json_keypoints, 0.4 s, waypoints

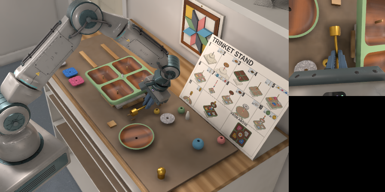R 528 -179 55, -12 37 -92, 22 92 34, 7. Base. Camera -283 -844 995, 58 49 -65, 64 -77 0
{"arm": {"points": [542.7, -222.7, 165.4, 525.4, -191.2, 50.1, 531.3, -166.3, 59.2]}, "base": [0.0, 0.0, 0.000]}

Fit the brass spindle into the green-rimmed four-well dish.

{"arm": {"points": [519.0, -239.4, 235.5, 532.8, -213.2, 118.7, 528.5, -194.4, 124.2]}, "base": [-0.2, 0.0, 0.000]}
